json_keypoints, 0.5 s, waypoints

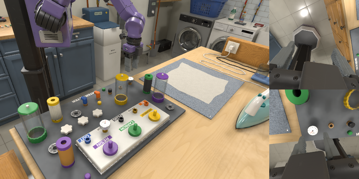R 431 -367 117, -1 -1 -100, -79 -61 1, 45. L 417 -74 247, 0 0 -100, 0 -100 0, 94. Base. Camera 244 -1115 509, 23 79 -56, 97 -22 8
{"right": {"points": [431.9, -366.0, 236.5, 456.6, -346.9, 116.1, 404.9, -386.7, 116.9]}, "left": {"points": [417.3, -74.0, 367.2, 417.2, -131.1, 247.3, 417.1, -17.1, 247.2]}, "base": [0.0, 0.0, 0.000]}

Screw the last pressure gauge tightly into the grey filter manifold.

{"right": {"points": [432.5, -360.8, 187.9, 452.7, -335.0, 68.0, 412.8, -386.7, 67.9]}, "left": {"points": [417.0, -74.5, 367.2, 417.0, -131.5, 247.2, 416.8, -17.5, 247.2]}}
